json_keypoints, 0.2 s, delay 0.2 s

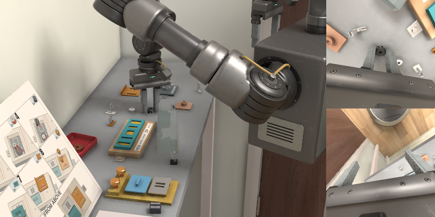R 273 -160 1051, 0 0 -100, 0 100 0, 110. L 482 131 875, 0 0 -100, 53 85 0, 24. Base. Camera -437 1256 1562, 55 -71 -43, -79 -61 -1
{"right": {"points": [272.9, -160.4, 1171.3, 273.0, -225.2, 1051.2, 272.9, -95.2, 1051.5]}, "left": {"points": [482.0, 131.3, 994.6, 493.6, 150.0, 874.6, 470.3, 112.9, 874.6]}, "base": [0.0, 0.0, 0.000]}

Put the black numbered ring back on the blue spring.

{"left": {"points": [481.1, 131.1, 1000.4, 486.4, 139.7, 880.5, 475.7, 122.6, 880.4]}, "base": [0.1, 0.0, 0.000]}
